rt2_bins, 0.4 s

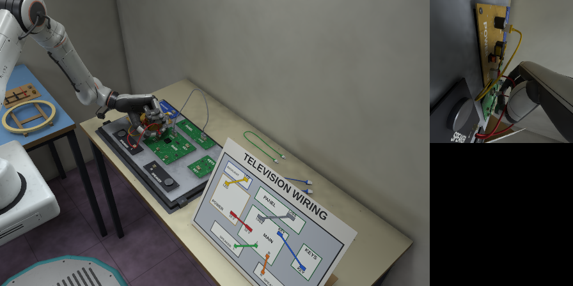R 609 77 66, 3 -88 -47, 100 2 3, 0, tips 24 53 154, 26 77 157, 9 64 89, -15 61 79, -31 59 72. Base. Camera 105 -854 967, 47 58 -67, 78 -63 0

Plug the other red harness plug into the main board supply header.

0 128 131 125 124 123 129 255 128 128 128 128 128 128 128 128 128 128 128 128 128 128 128 128 128 128
